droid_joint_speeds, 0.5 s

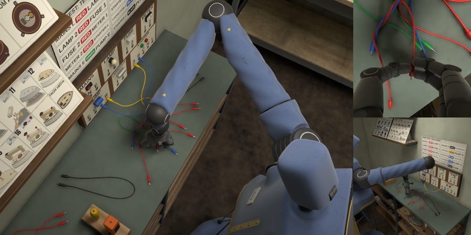R joints 107 42 -124 129 -69 -8 -42, 586 -242 31, 7 -8 -99, -82 -58 -1, 2, tips 0 -14 158, 15 10 160, -15 13 159. Torso joints 679. Base. Camera 353 367 1489, 12 -47 -87, -92 -37 7

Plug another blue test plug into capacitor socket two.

[0.05, 0.00, 0.05, -0.01, -0.03, 0.11, 0.02, 1.00, 0.000, 0.004, -0.003, 0.000, -0.004, -0.002, 0.000, -0.003, -0.001, 0.000, 0.000, 0.000, 0.000]
